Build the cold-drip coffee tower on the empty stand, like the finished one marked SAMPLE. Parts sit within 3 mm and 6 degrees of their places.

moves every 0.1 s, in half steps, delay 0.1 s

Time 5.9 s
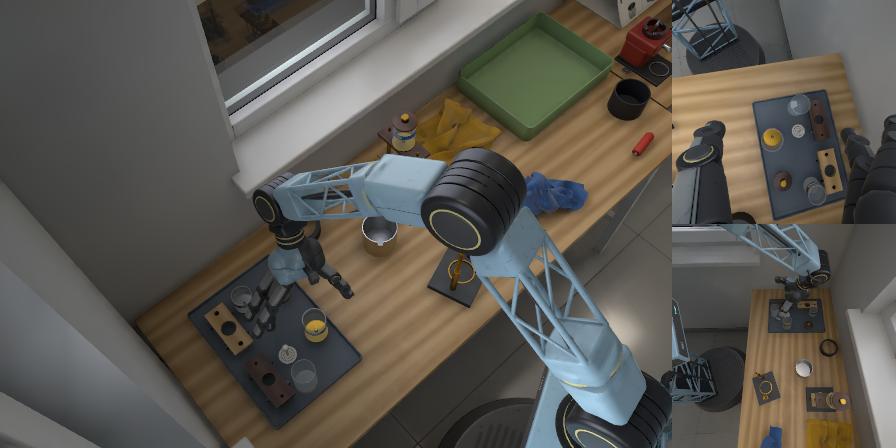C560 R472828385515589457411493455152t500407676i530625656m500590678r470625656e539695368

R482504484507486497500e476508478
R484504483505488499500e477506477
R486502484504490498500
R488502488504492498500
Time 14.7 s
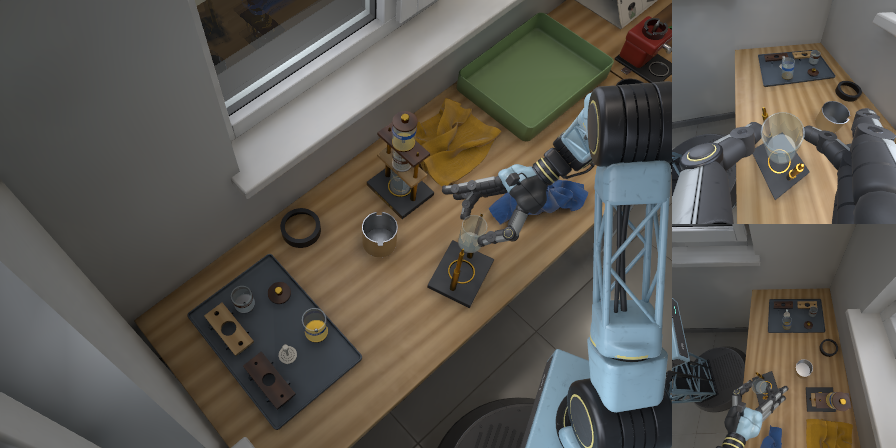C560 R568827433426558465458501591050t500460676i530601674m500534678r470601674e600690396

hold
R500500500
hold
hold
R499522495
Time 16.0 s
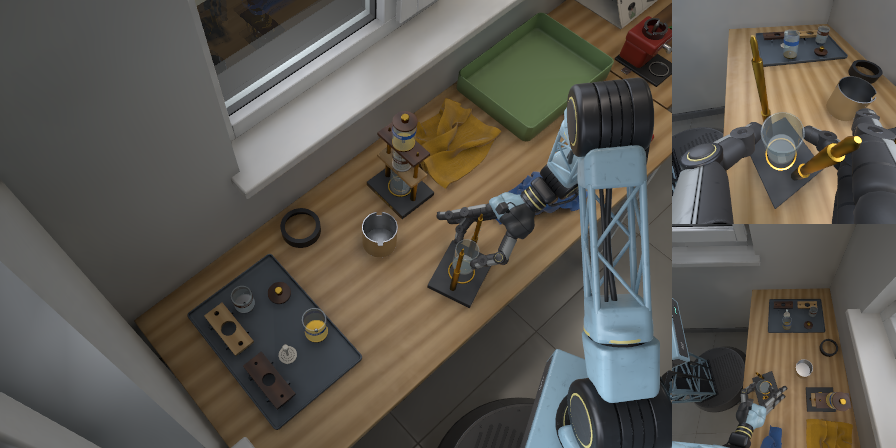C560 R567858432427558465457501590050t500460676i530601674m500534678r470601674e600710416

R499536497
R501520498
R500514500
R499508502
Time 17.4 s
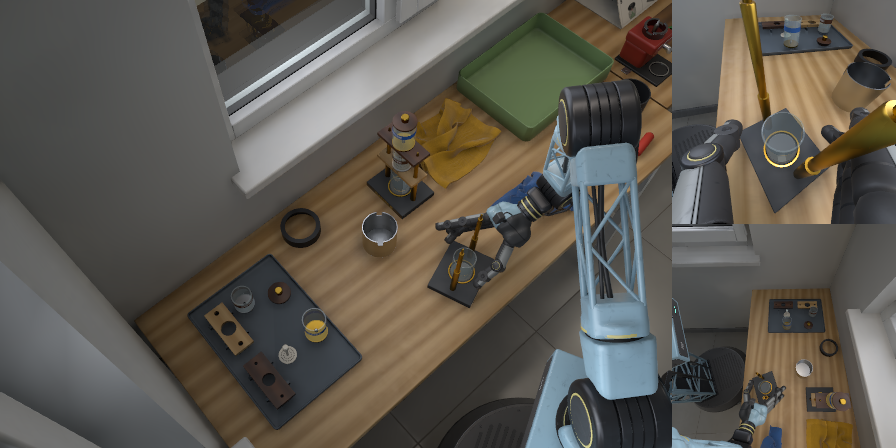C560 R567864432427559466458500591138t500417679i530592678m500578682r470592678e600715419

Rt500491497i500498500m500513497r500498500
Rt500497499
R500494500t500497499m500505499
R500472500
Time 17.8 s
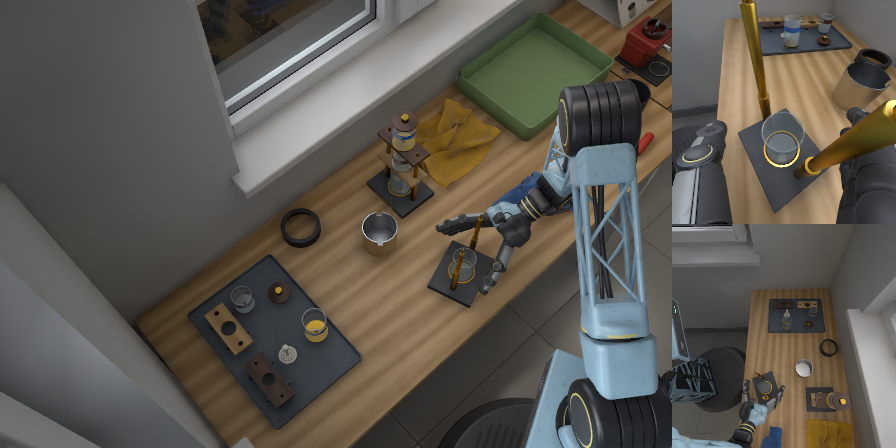C560 R567864432427559466458500591152t500409677i530591678m500591678r470591678e600714419

R500446500
R501416498
R499396497
R500386500e494422429
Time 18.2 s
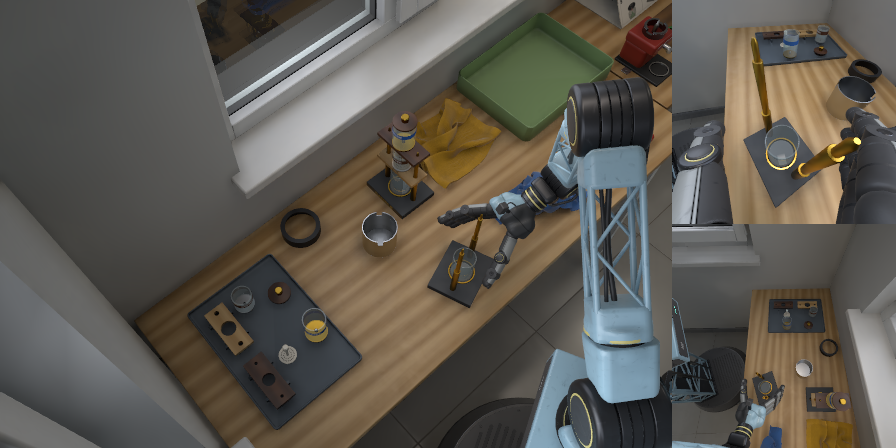C560 R567847432427559466458500591152t500407676i530590678m500590678r470590678e600702409

R500386500t500502500i500498500m500498500r500498500
R497388501500498500500t500506500i500495500m500495500r500495500
R497390498503496499500t500508500i500492500m500492500r500492500
R484408495514490499500t500510499i500490499m500491499r500490499
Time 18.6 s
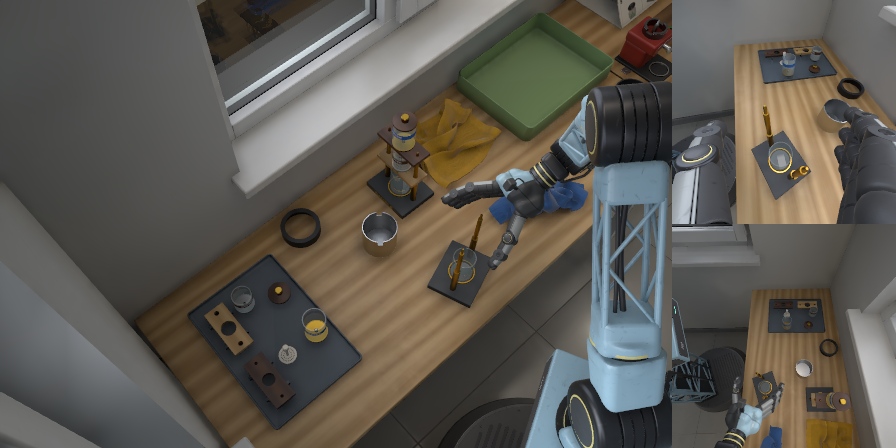C560 R567823432428560466457499590149t500413676i530585679m500585679r470585679e600686392

R464434490524482498500t500510499i500490499m500490499r500490499
R435472484528478496500t500509499i500490499m500490499r500490499
R413504478528476496500t500507500i500490500m500490500r500490500
R400526472529476494500t500506500i500489500m500489500r500489500
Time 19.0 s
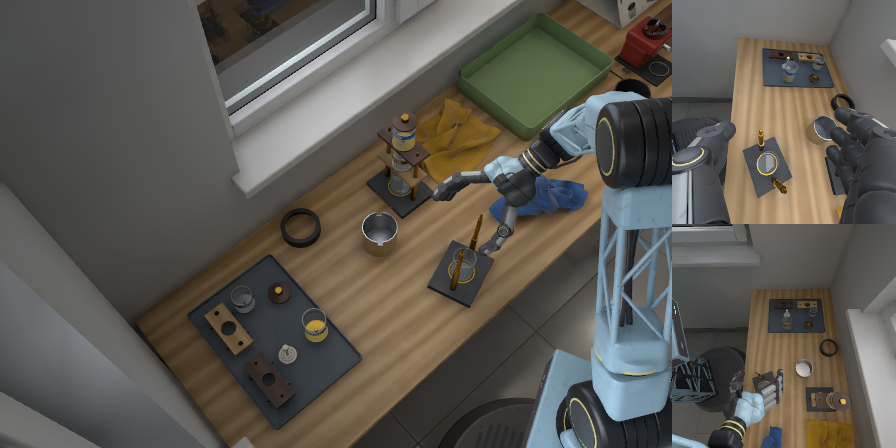C560 R555816428434568468444484581125t500423676i530572678m500572678r470572678e595678379

R397532473529476494500t500507500i500489500m500489500r500489500
R397532470529476494500t500508500i500489500m500489500r500489500
R394532471527476493500t500508500i500489500m500489500r500489500
R394532471527476493500t500508500i500488500m500488500r500488500
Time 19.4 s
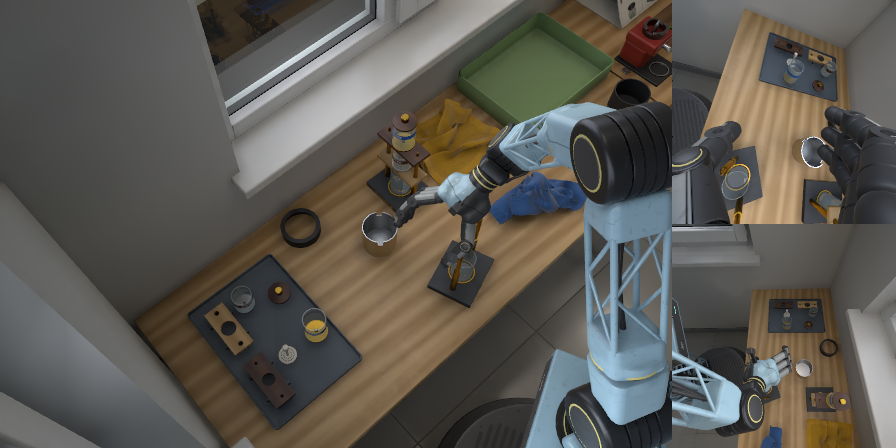C560 R533823422443577472429471564104t500431676i530559678m500559678r470559678e586677374

R394534471527474493500t500509500i500488500m500488500r500488500
R397534470526472492500t500510500i500495500m500495500r500495500
R396534472524472491500t500510500i500495500m500495500r500495500
R394532471523474493500t500511500i500496500m500496500r500496500e436516487
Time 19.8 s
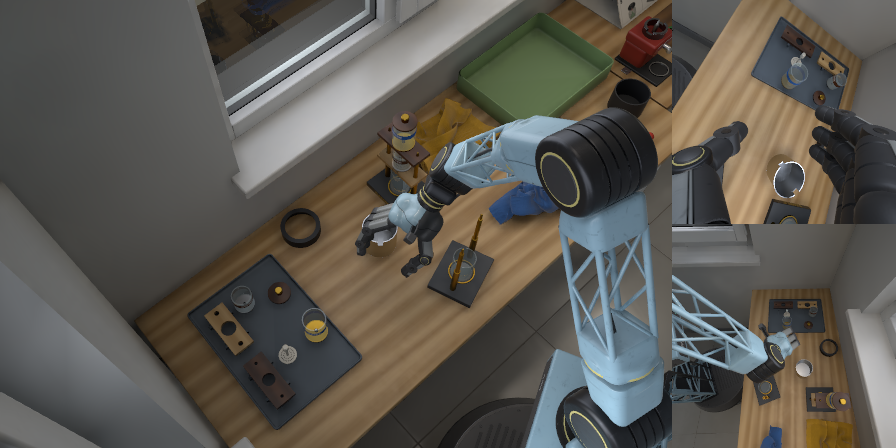C560 R511831416453585476416466542085t500441676i530549678m500549678r470549678e575679372

R395534469523472493500t500510500
R394532471524470491500t500500499i500498500m500498500r500498500
R396534472522470490500t500503500i500496500m500496500r500496500
R394534471520470491500i500500501m500499500r500500501
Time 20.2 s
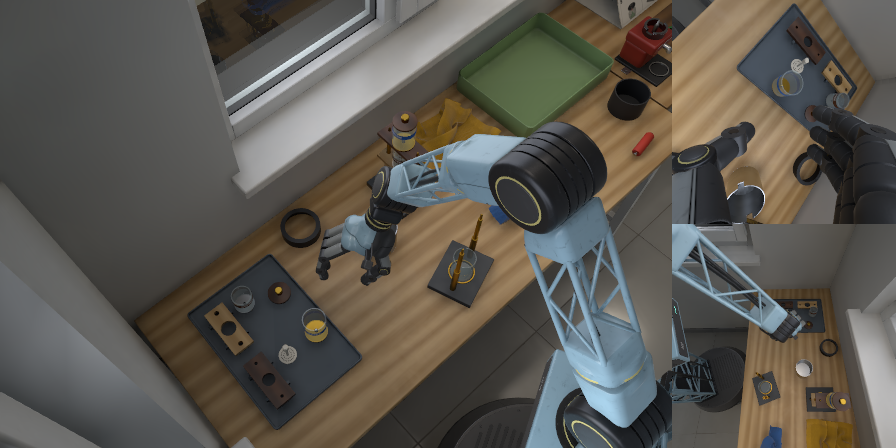C560 R485840409465592482406467513074t500447676i530544678m500545678r470544678e559684369

R394534471520470491500t500502500i500499500r500499500
R396534472520470491500t500506500i500498500m500498500r500498500
R395534469518470490500t500501500i500501500m500501500r500501500
R395534469516468489500t500501500i500501500r500501500e405548456
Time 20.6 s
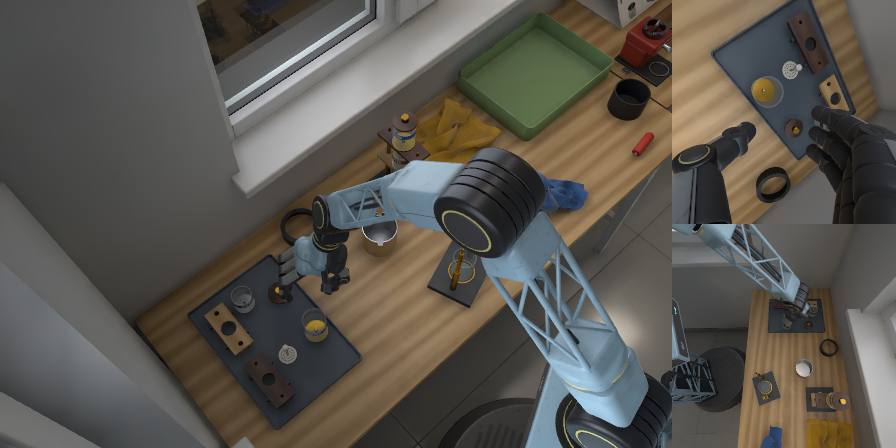C560 R466846404475596487404473490070t500451676i530544678m500544678r470544678e540692364

R394534471516468489500t500501500i500502500r500502500e405554452
R394534471516468489500e410560455
R396534472514468488500e414568457
R396536472512468488500e417574459
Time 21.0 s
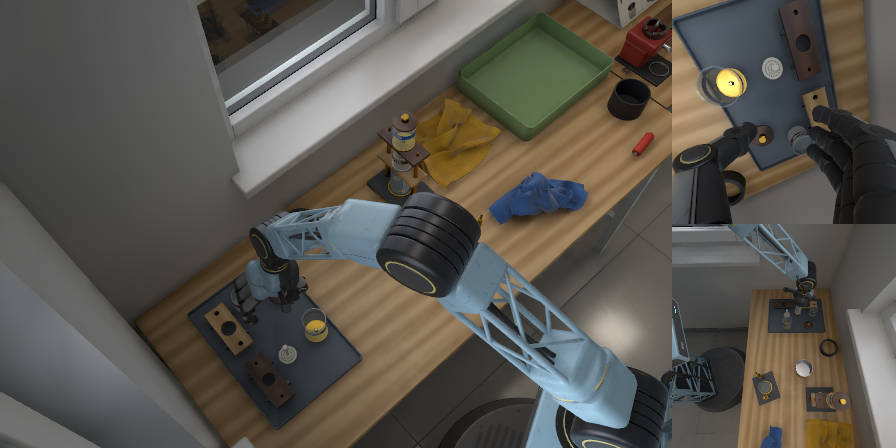C560 R443854398487599492408485465070t500451676i530545678m500545678r470545678e520706354

R397538470512468488500
R412546475512468488500
R432554482510468487500
R460554489508474491500
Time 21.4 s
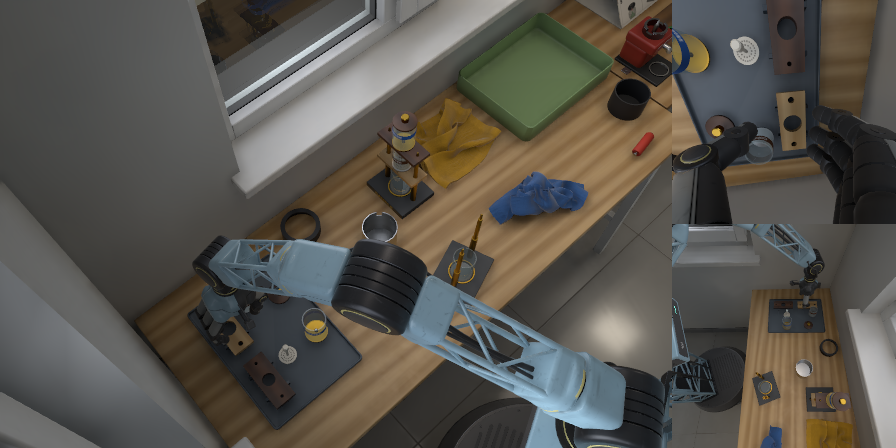C560 R423865393499600498420498441070t500452676i530546678m500545678r470546678e505724348

R483544494506484494500
R497524498503492499500
hold
hold
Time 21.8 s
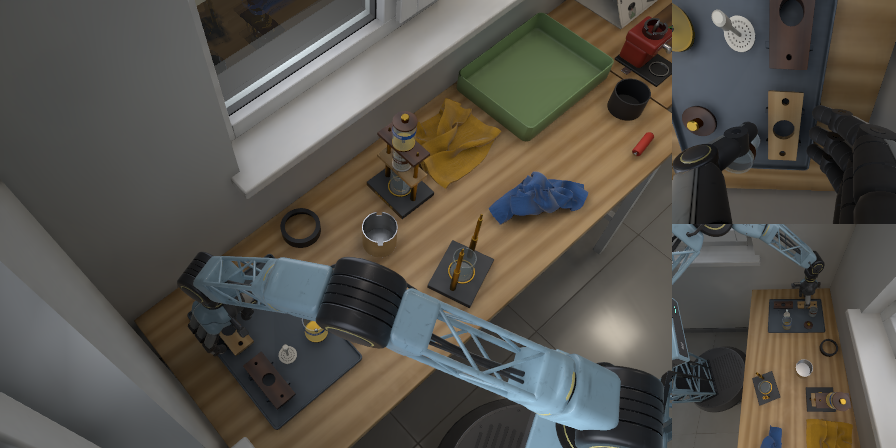C560 R422870393501600500423501436070t500452676i530546678m500545678r470546678e501730347

R502498501
hold
hold
hold
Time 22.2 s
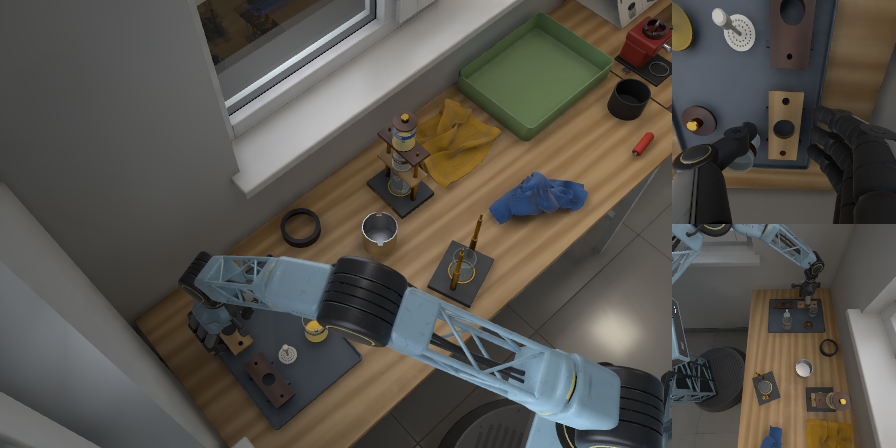C560 R422870393501600500423500436070t500452676i530546678m500545678r470546678e501729347

R500516500
R500532500
R500542500
R500540500t500502500i500498500m500498500r500498500
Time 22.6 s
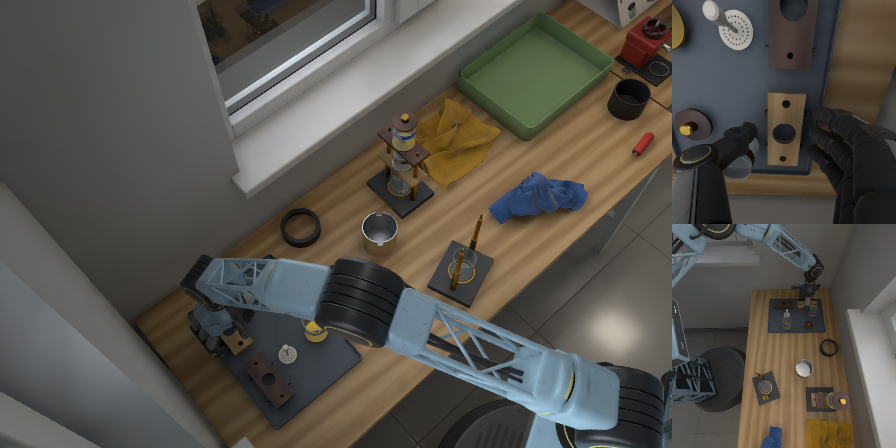C560 R422876393501600500423500436070t500452676i530546678m500545678r470546678e500733348

R500534500500500500500t500505500i500495500m500495500r500495500
R499524502
R500510500t500505500i500495500m500495500r500495500
Rt500505500i500495500m500495500r500495500
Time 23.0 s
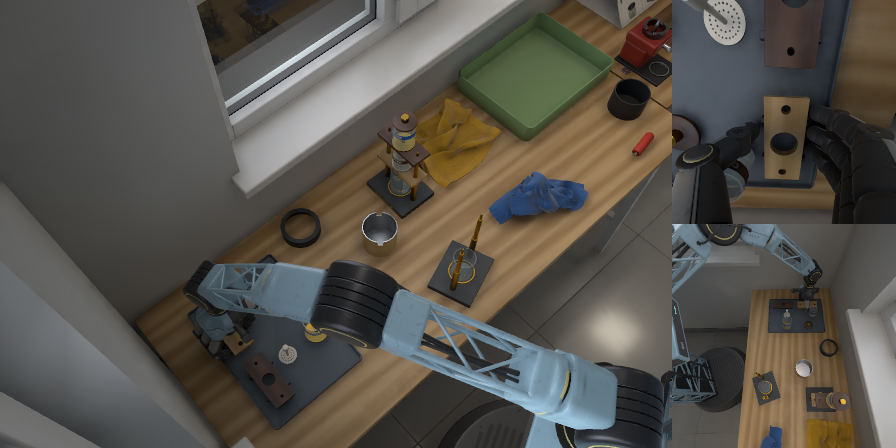C560 R422881393501600500423500436060t500456676i530540678m500540678r470540678e499737349

Rt500505500i500495500m500495500r500495500
Rt500505500i500495500m500495500r500495500
Rt500505500i500495500m500495500r500495500
Rt500501500i500495500m500499500r500499500
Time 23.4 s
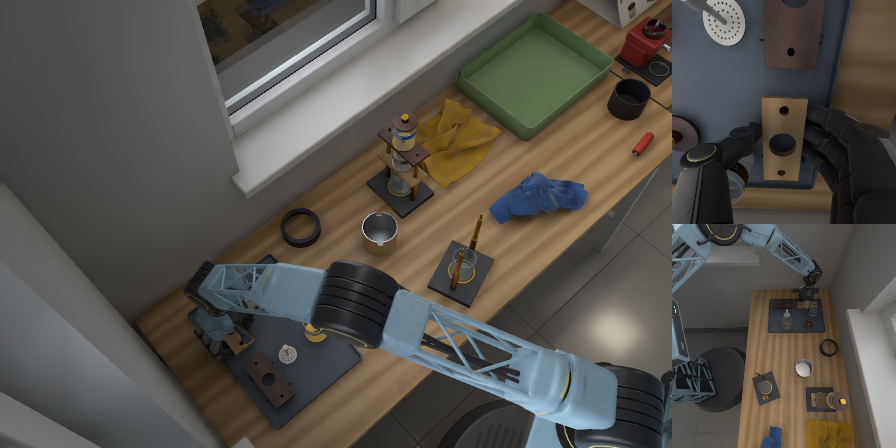C560 R422881393501600500423500436053t500459676i530535678m500536678r470536678e499736349

Rt500504499i500499499m500499499r500498499
Rt500510498i500497499m500496499r500496499
Rt500515496i500494498m500493498r500493498
Rt500516496i500492499m500492499r500492499
Rr500491498
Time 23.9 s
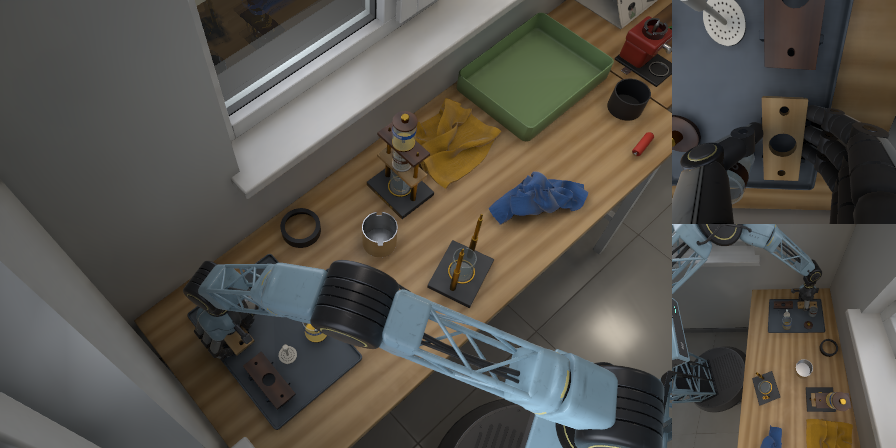C560 R422881393501600500423500436051t500461676i530536678m500536678r470536678e499736349

hold
hold
R500478500m500492498
R502450501500502500500
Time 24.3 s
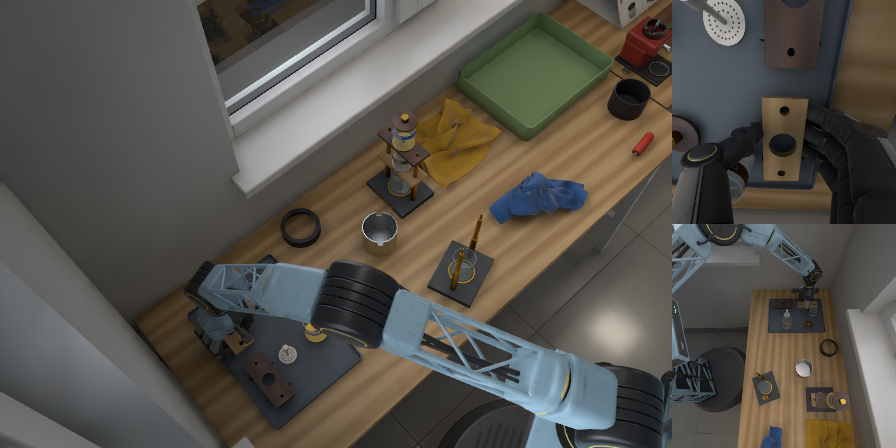C560 R422878393501600500423500436051t500462676i530536678m500536678r470536678e499735349

R506418501500510500500e519450481
R513400501500518500500
R530396497500522500500
R551400501500524500500
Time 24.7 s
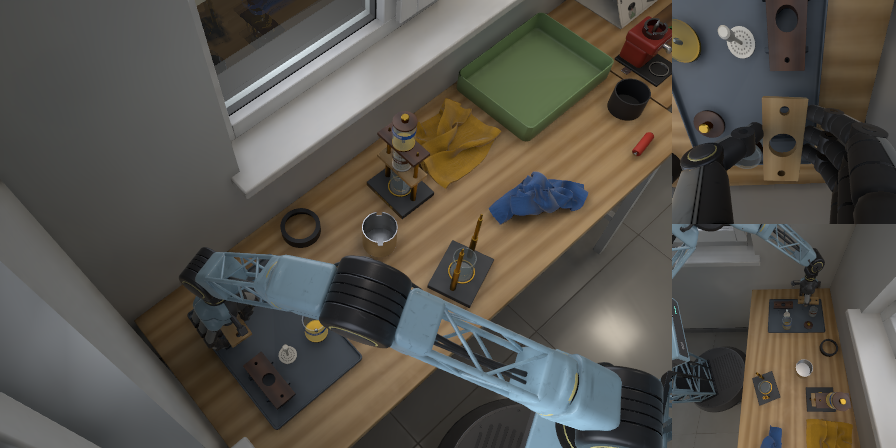C560 R425860393500600500416500445051t500462676i530535678m500536678r470536678e505722345

R573416500498526499500
R589434500499526497500
R600452500499524497500
R607464502501522498500e555432479
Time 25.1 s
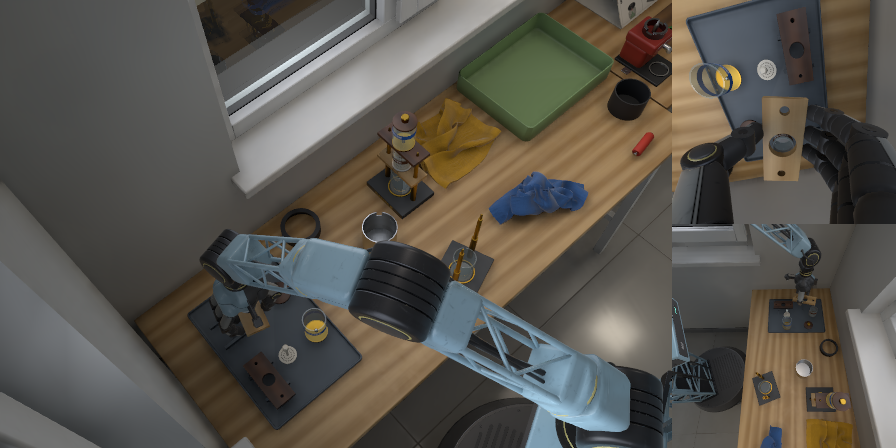C560 R443845392500600500407500462051t500462676i530535678m500536678r470536678e518703341

R613472503499522497500e556438480
R611474502499522497500e558442486
R611474506498522499500e558446489
R611474509498520499500e559450491
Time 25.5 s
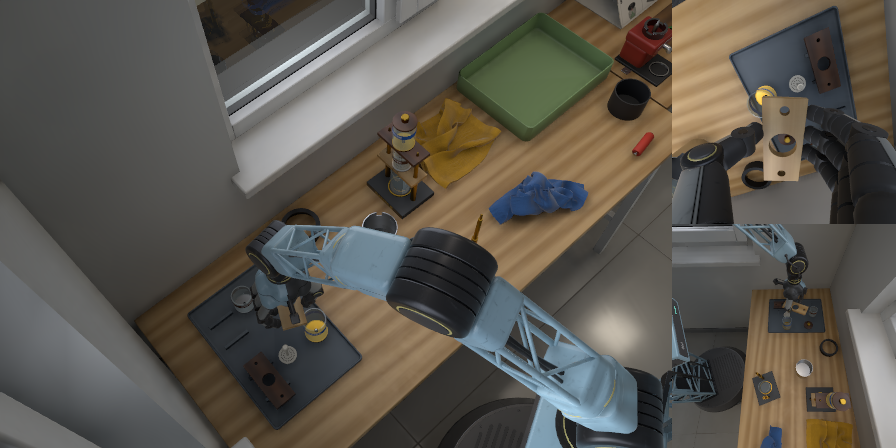C560 R467839393500600500402500478051t500462676i530535678m500536678r470536678e531690337

R609476513499520497500e560454494
R609474517501522498500
R609474522501522498500
R609474524499522497500
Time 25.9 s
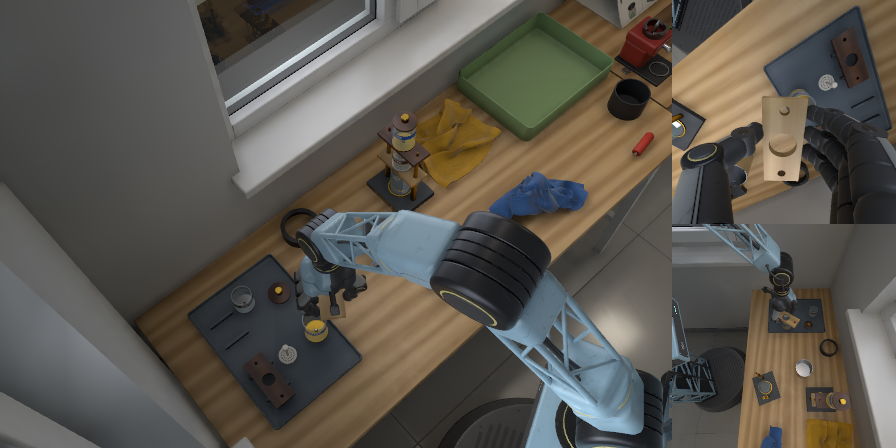C560 R491834396500600500400500493051t500462676i530535678m500536678r470536678e545680337

R607474528499522497500
R605474531499520497500
R605474536499520497500
R603474539499522497500
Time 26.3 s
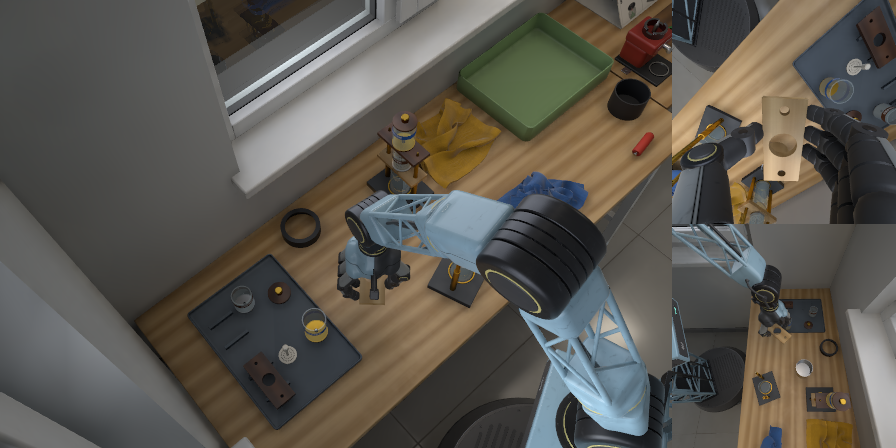C560 R514828403500600500400500509051t500462676i530535678m500536678r470536678e558674338

R602474541501522498500
R602474543501522498500e542482504
R599476549500520500500i500491498e536486506
R597476552498520499500
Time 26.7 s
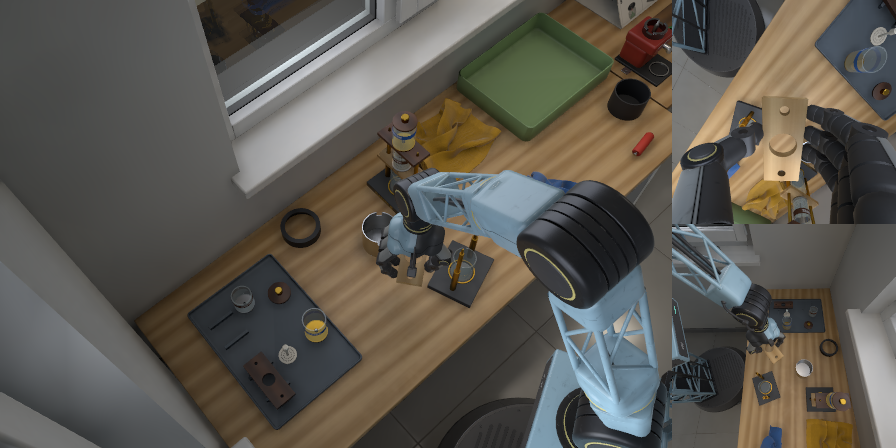C560 R538822413500600499404500527051t500461676i530535678m500536678r470536678e568669339

R599474553499522497500
R598476550501522498500
R593490547501522498500
R585506545501522498500
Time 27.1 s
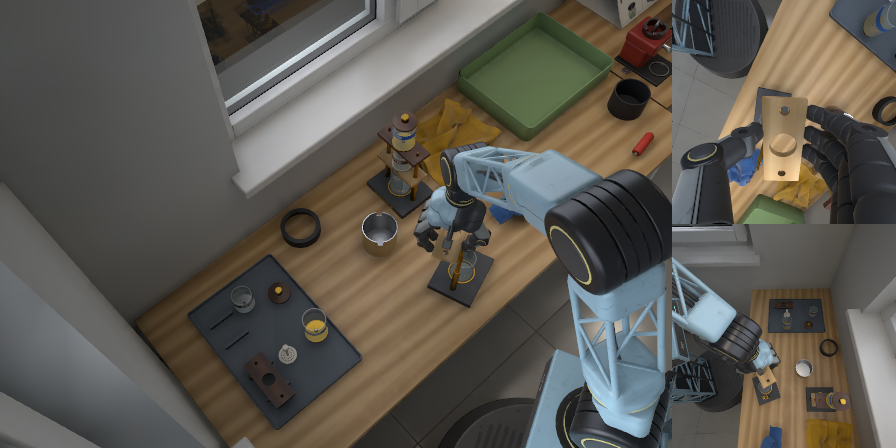C560 R556818423500600499409500541051t500461676i530535678m500536678r470536678e575668342

R557526530499520497500
R525536513501514498500
R505526503501506498500
hold
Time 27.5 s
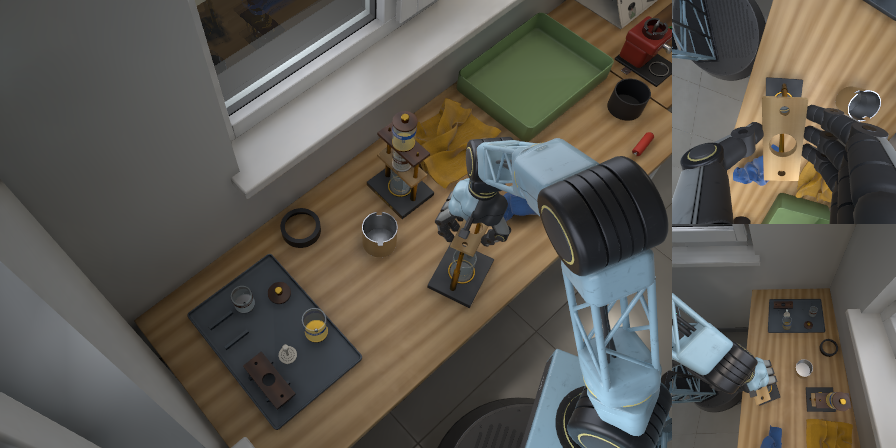C560 R564824427500600499413501550051t500461676i530535678m500536678r470536678e572670348

hold
hold
hold
R500502500
R500508500
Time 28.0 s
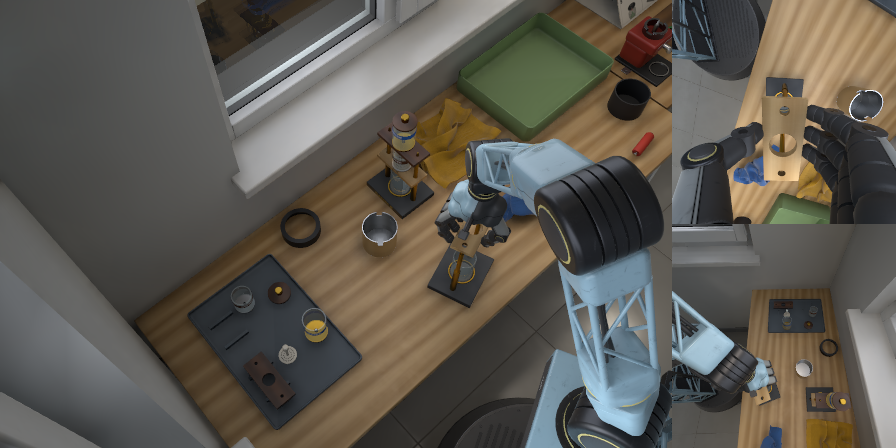C560 R564824427501600499413501550051t500461676i530535678m500536678r470536678e572670348

R500512500500502500500
R500512500
R500510500
R500510500
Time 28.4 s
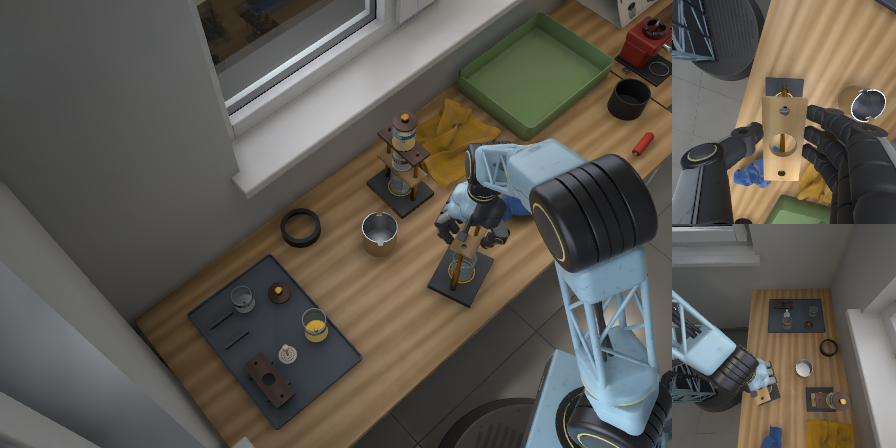C560 R564826427501600499414501551051t500461676i530535678m500536678r470536678e570671350

R500510500
R498510499
R498512499
R500512500
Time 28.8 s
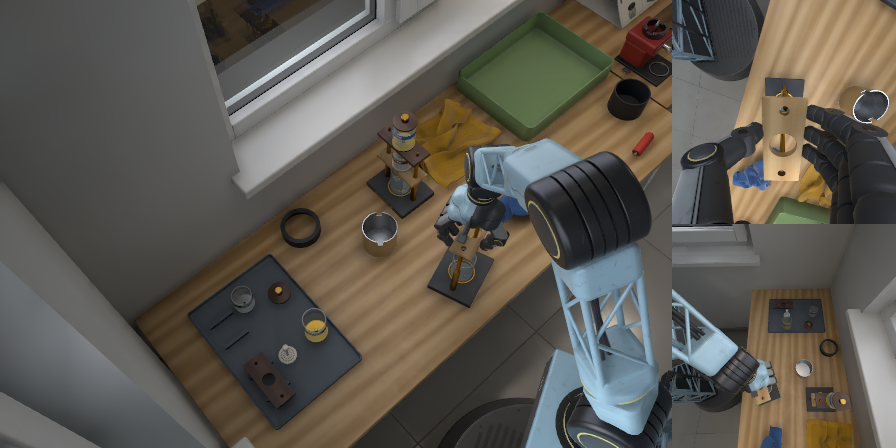C560 R564829427500600499414501551051t500461676i530535678m500536678r470536678e569672351

R500510500500502500500
R501510498
R501510498
R500512500
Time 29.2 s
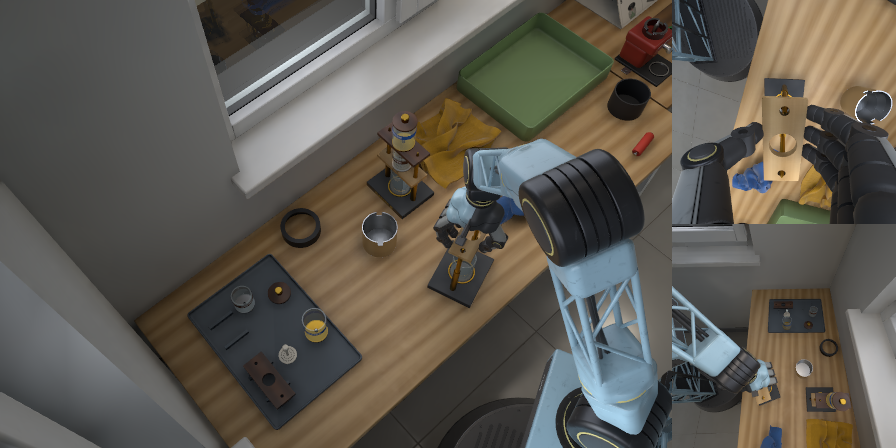C560 R564832426501600499414501551051t500461676i530535678m500536678r470536678e568673353

R500512500
R500508500
hold
hold
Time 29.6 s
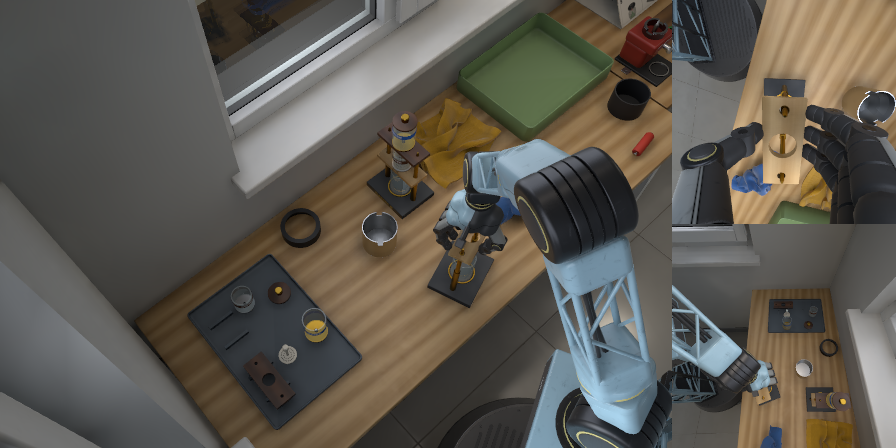C560 R564833427501600499414501551051t500461676i530535678m500535678r470536678e567674354

hold
R500520500
R500540500
R500554500
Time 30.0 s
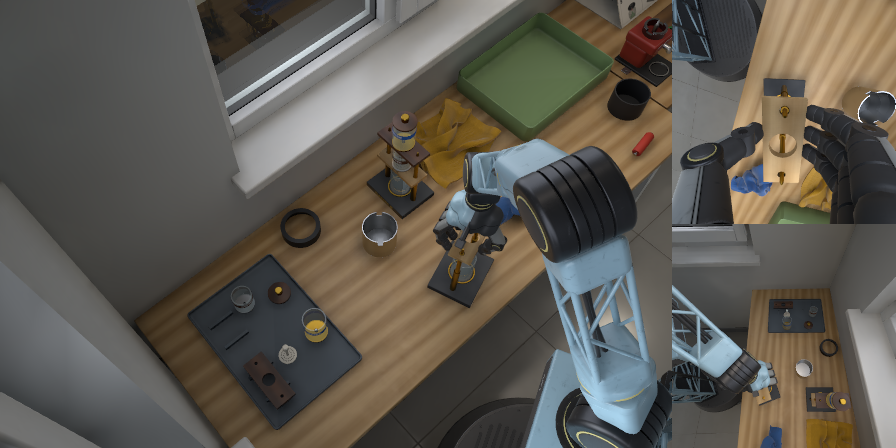C560 R564836426500600499414501551051t500461676i530535678m500536678r470536678e565676357

R503556499e474526538
R501556498
R501554498
R503542499
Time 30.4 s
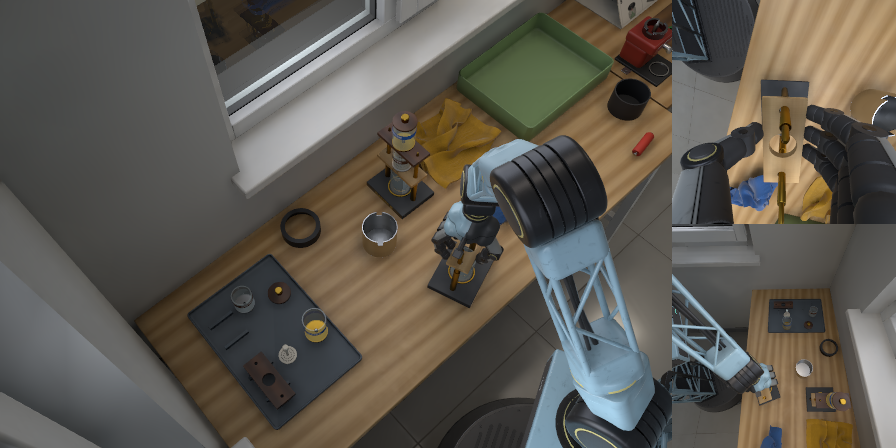C560 R564848426501600499414501551051t500461676i530535678m500536678r470536678e560682366

R502528501
R501520498
R501516498
hold
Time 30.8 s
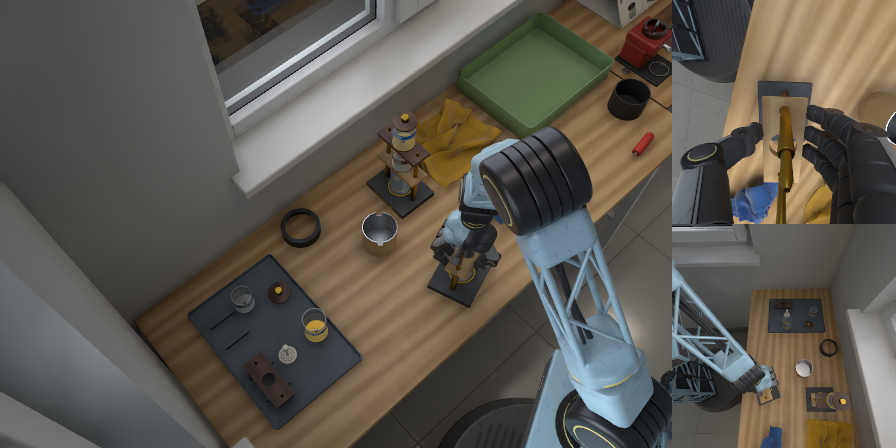C560 R564854426500600499414501551051t500462676i530535678m500536678r470536678e560684371

R500502500
hold
hold
Rt500511498i500493498m500494499r500494499
Rt500504500i500498500m500498500r500498500
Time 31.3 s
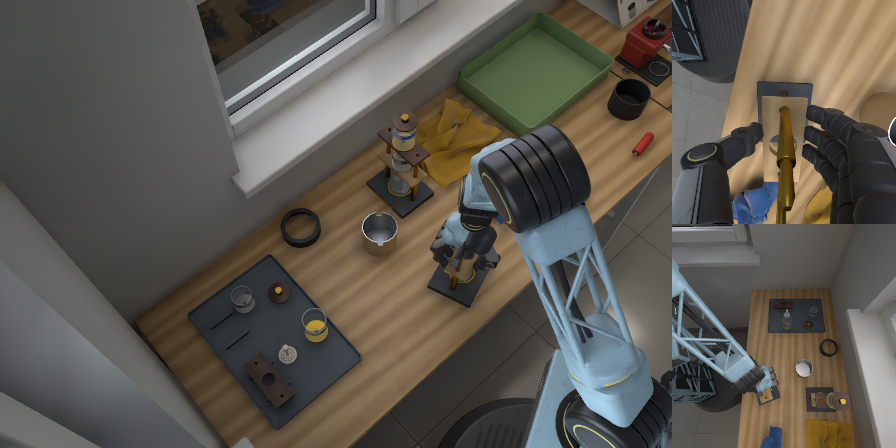C560 R564855426500600499414501551051t500461676i530535678m500536678r470536678e560684371

Rt500499500i500501500m500501500r500501500
hold
Rt500499500i500501500m500501500r500501500
Ri500501500m500501500r500501500
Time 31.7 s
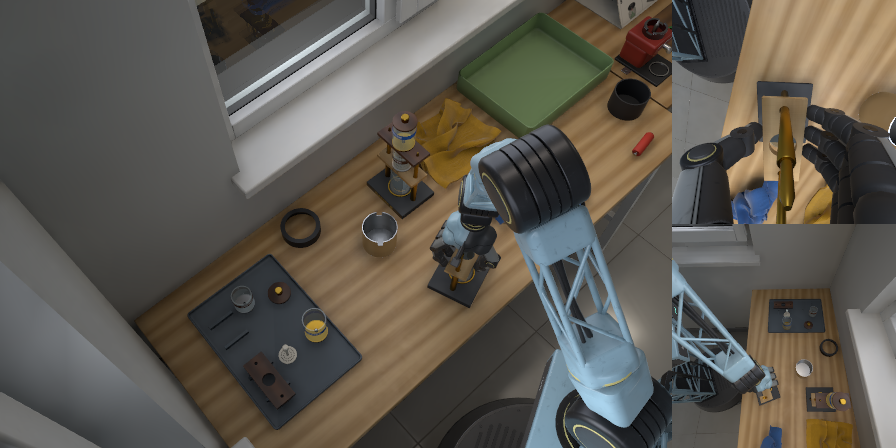C560 R564855426500600499414501551055t500459676i530537678m500537678r470538678e560684371

Rt500497500i500503500m500503500r500503500
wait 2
Ri500502500
R500496500i500502500m500502500r500501500
R500476500t500498500i500503500m500503500r500503500
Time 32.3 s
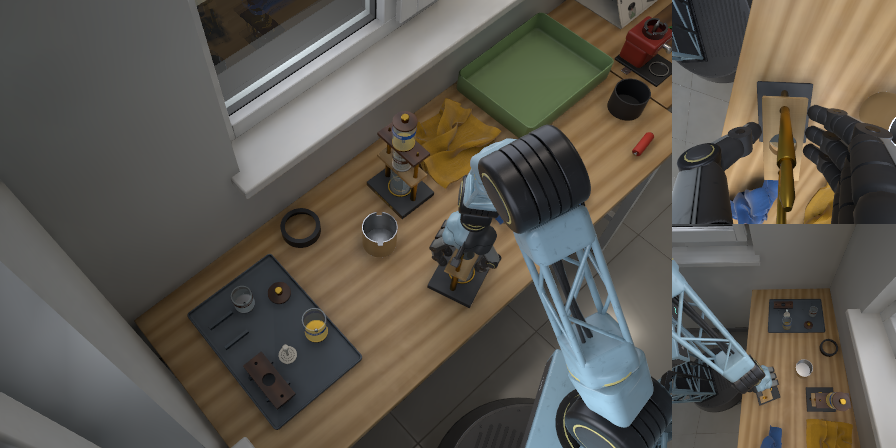C560 R564855426500600499414501551060t500457676i530540678m500540678r470540678e560684371

R500450500i500503500
R500420500
R500402500
R498394499e533456422
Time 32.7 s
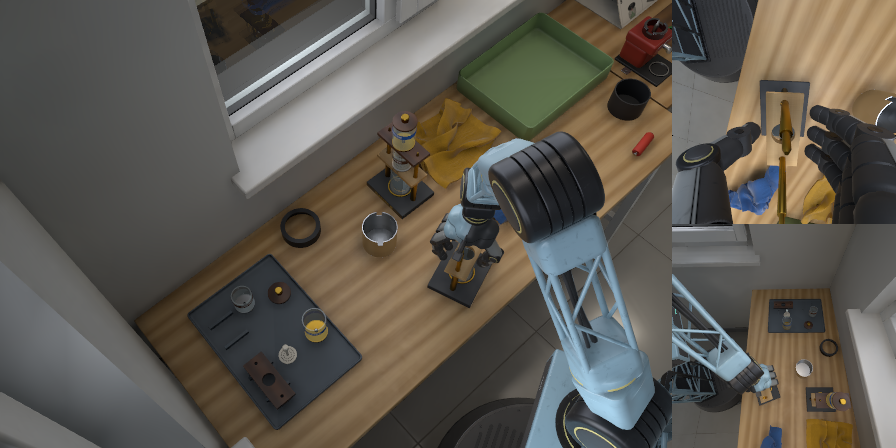C560 R564842427500600499414500551063t500456676i530543678m500542678r470543678e565676359

R497396498498502499500
R482402499498510503500
R464414497499518506500
R435454495498520508500
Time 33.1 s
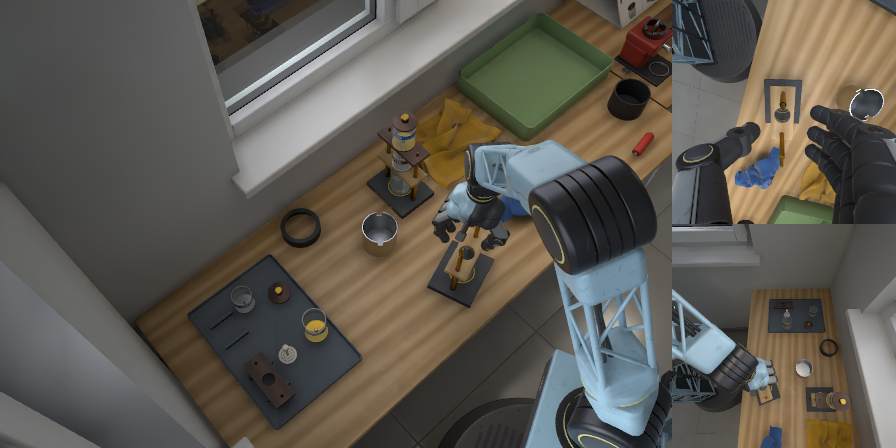C560 R561821426498600499417499556064t500455676i530543678m500542678r470543678e574669344

R407498491498520508500
R394524489498520508500
R397528489498520508500
R397526489498520508500e444524503
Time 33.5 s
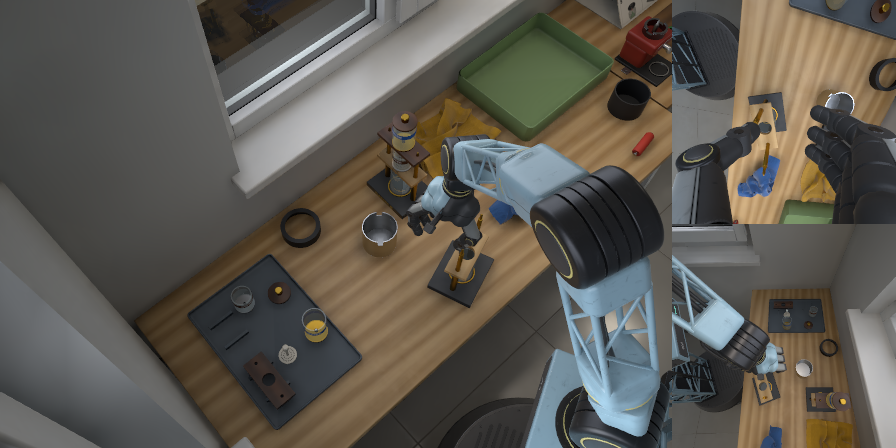C560 R540821424492600499428495569064t500455676i530543678m500542678r470543678e566671344

R396528490499520509500e444524503
R395530488498518511500e447524506
R398528487498518511500
R399528490497520510500
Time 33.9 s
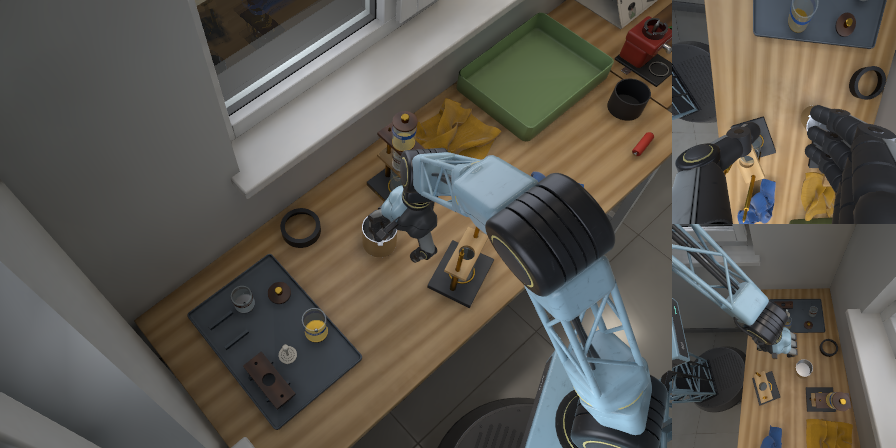C560 R517827422487599499439493579064t500455676i530543678m500542678r470543678e554677345

R397528489497520510500
R396530490497518510500
R399528490497518510500
R399528490497518510500
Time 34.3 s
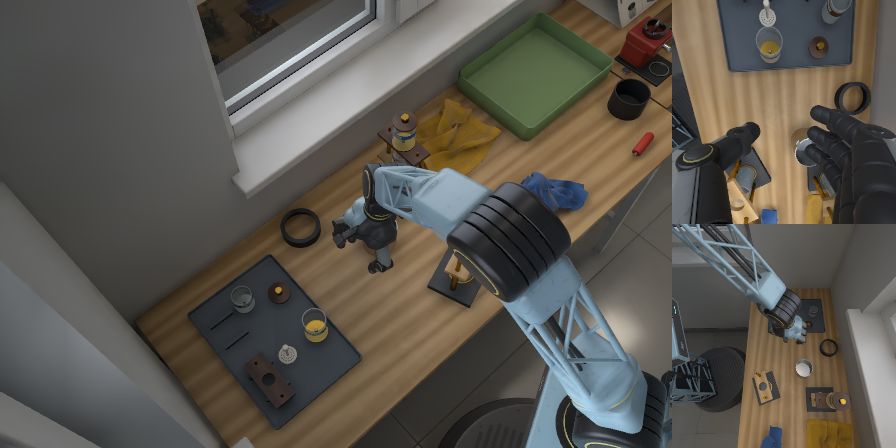C560 R498832420482598498449492586064t500455676i530543678m500542678r470543678e543683346

R397528489497520510500
R396528490497520510500e447540498
R396528490497518510500e448542497
R399528490497518510500e451542500
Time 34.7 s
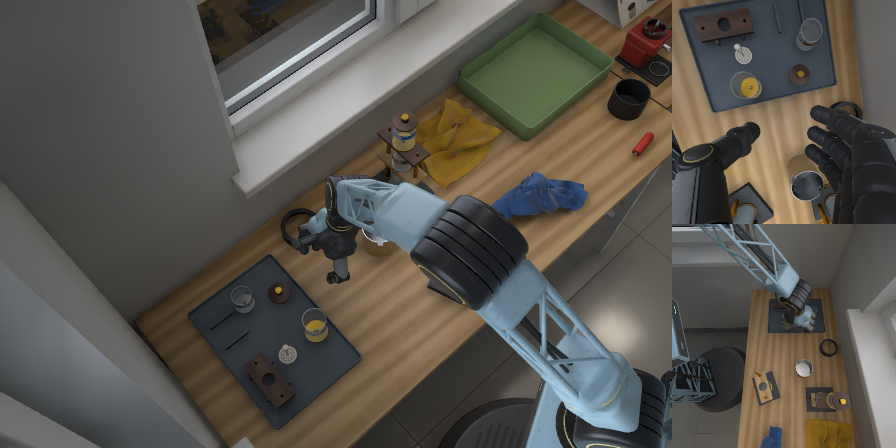C560 R476838418476597498463493592064t500455676i530543678m500542678r470543678e531692346

R399528490495518509500e452542501
R397528492494518510500e452544501
R396530490494518510500e455546501
R397528489497518510500
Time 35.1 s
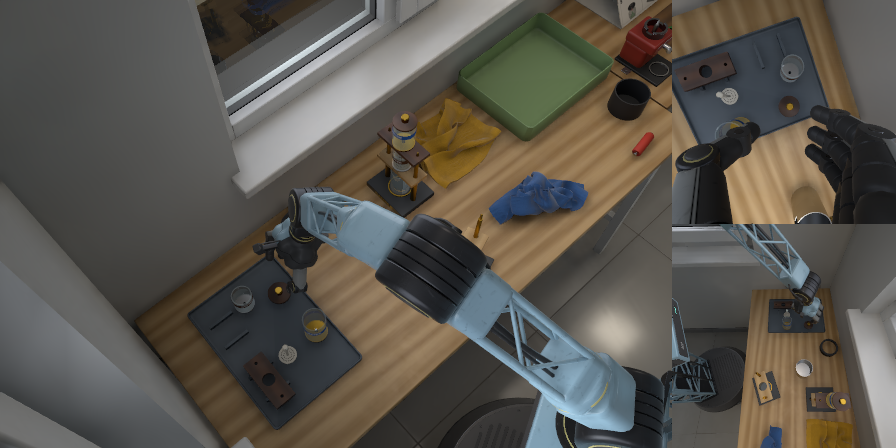C560 R454844416471596497476495597064t500455676i530543678m500542678r470543678e520702345

R400530491495520509500
R409542492494520510500
R424554494494518510500
R454554498495514509500
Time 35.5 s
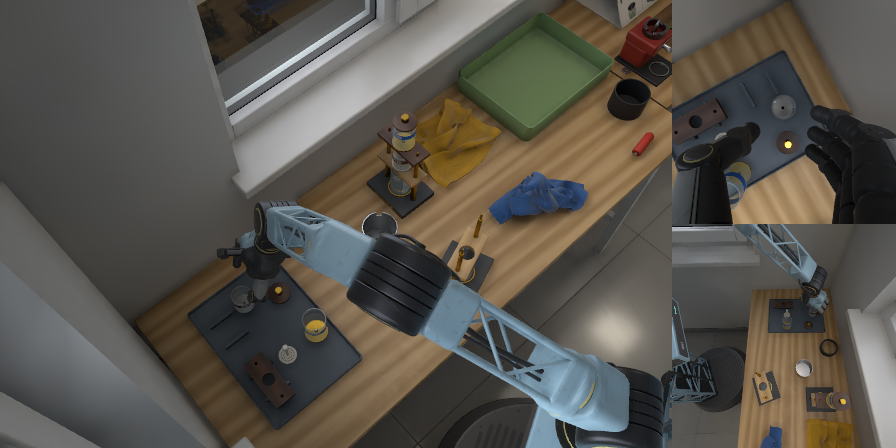C560 R431854413465594498491499600064t500455676i530543678m500542678r470543678e511714346

R481544500496510507500
R497524501
R501506503501502503500
hold
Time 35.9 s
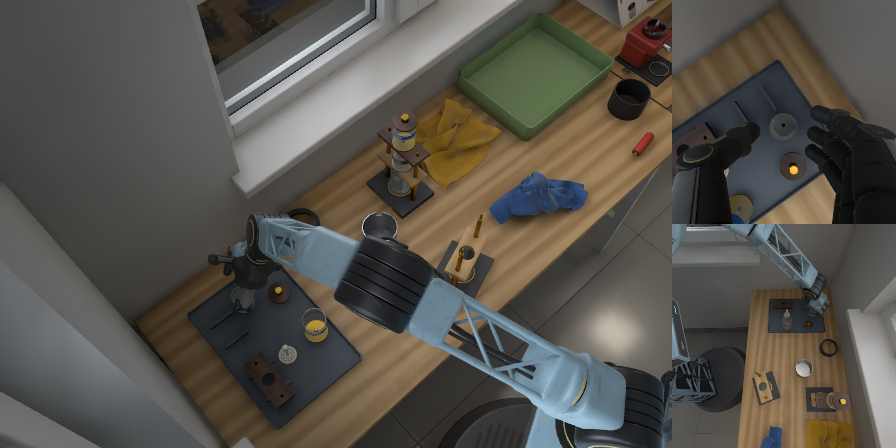C560 R429860413462593497496501600064t500455676i530543678m500542678r470543678e510717349

hold
hold
R498520499
R497542498e486524508
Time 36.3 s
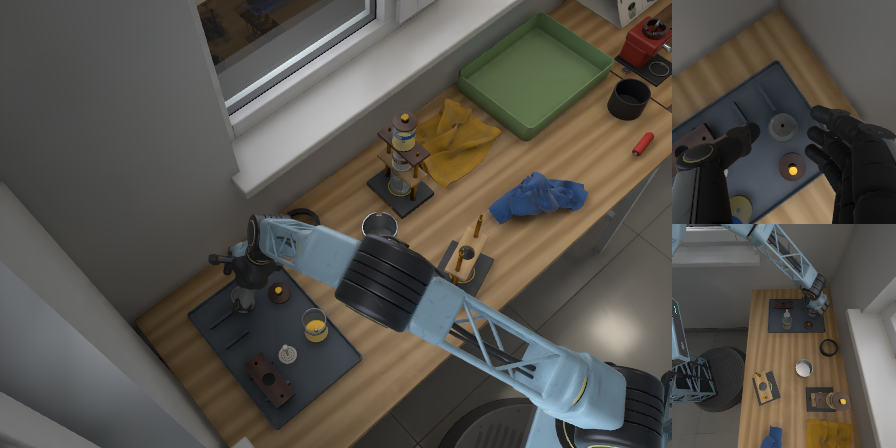C560 R429860413462592498496501600064t500455676i530543678m500542678r470543678e509718350

R498558499e483532513
R500556500t500502500i500498500m500498500r500498500e487532518
R502546501501502503500t500505500i500495500m500495500r500495500e491526518
R500534500e494518513
